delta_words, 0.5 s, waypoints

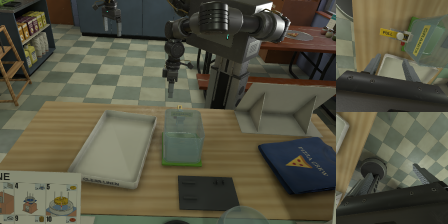R -281 439 1384, 0 100 0, -72 0 69, 110. L 50 601 1023, -2 98 -17, 1 -17 -98, 60. Base. Camera 781, 4 57 82, 100 -6 0

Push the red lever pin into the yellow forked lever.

done
